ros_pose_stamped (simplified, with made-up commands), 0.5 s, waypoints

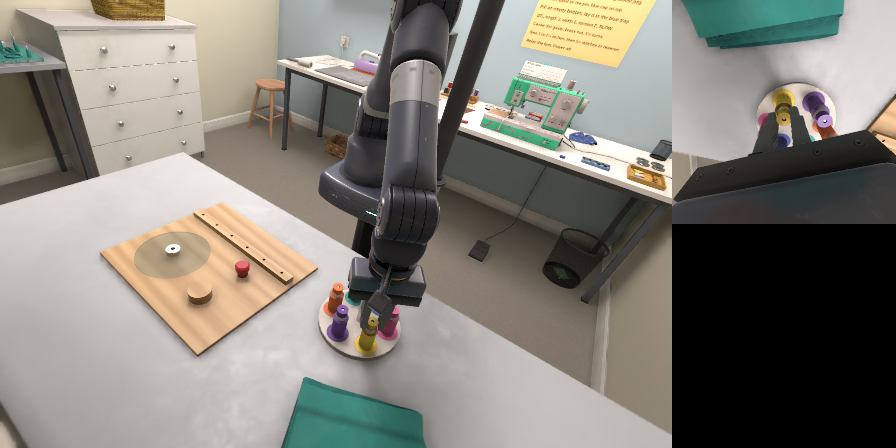R 501 257 79, -1 -1 -100, 51 -86 0, 19. Base. Camera 889 354 546, -72 -37 -58, -54 83 14
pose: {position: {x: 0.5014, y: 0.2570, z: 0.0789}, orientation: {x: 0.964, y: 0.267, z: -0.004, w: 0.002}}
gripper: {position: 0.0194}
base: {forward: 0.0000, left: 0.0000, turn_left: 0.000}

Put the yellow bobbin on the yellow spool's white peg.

pose: {position: {x: 0.5014, y: 0.2570, z: 0.0747}, orientation: {x: 0.964, y: 0.267, z: -0.004, w: 0.002}}
gripper: {position: 0.0324}
base: {forward: 0.0000, left: -0.0001, turn_left: 0.000}
